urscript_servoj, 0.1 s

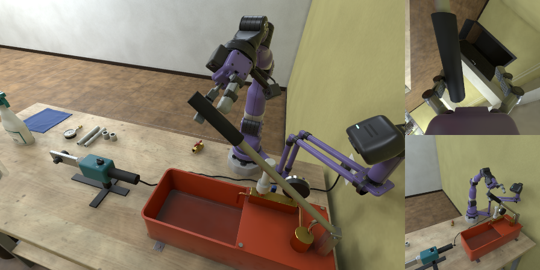R joints -41 1 58 11 61 43, 327 242 486, 72 49 -50, -5 75 66, 82. Camera 471 497 684, -36 -69 -63, -89 45 2
servoj([-0.7096, 0.0090, 1.0103, 0.1919, 1.0646, 0.7551])
rq_move(0)

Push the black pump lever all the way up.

servoj([-0.7006, 0.0170, 0.9799, 0.2314, 1.0678, 0.7220])
